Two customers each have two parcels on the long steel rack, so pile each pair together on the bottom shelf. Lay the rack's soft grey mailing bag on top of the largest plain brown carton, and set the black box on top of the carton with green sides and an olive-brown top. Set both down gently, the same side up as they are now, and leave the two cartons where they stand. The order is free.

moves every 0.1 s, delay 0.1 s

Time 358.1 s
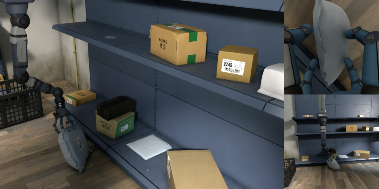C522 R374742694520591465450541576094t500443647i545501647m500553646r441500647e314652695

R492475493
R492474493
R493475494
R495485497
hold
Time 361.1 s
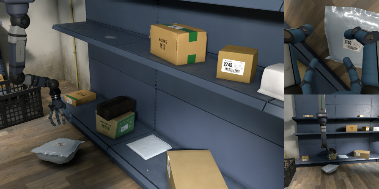C522 R370728690520591465450540576092t500443647i544500647m500551646r441500647e310651689

hold
hold
hold
hold
hold
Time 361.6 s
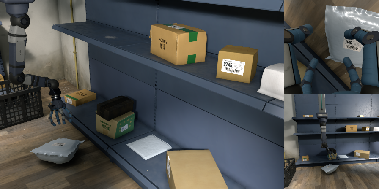C522 R370728690520591465450540576092t500443647i544500647m500551646r441500647e310651689

hold
hold
hold
hold
hold
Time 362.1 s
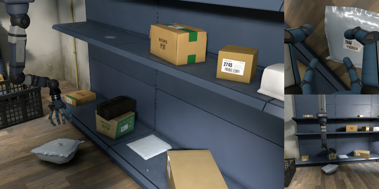C522 R370728690520591465450540576092t500443647i544500647m500551646r441500647e310651689

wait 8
Rt500498501i503500501m500502501r498500501
Rt500490502i515500503m500512503r490500502
Rt500481502i530500502m500524502r481500501
Rt500478499i536500498m500529499r478500499
Rt500482498i528500496m500523497r483500498
Rt500489498
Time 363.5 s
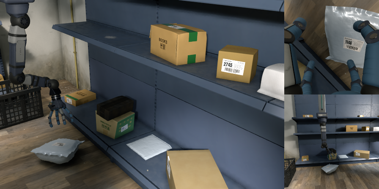C522 R370728690520591465450540576133t500424649i571500650m500573649r424500648e310651689

hold
Rt500499500
hold
R496512503503500505500
R491529507506500511500
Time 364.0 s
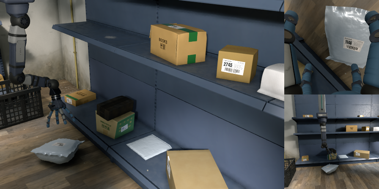C522 R370728690520591465450540576150t500414647i586500646m500586646r414500647e310651689

R484536510508501514500
R479534512509502515500
R475529513510502515500
R472525515511502514500
R469520517511503514500
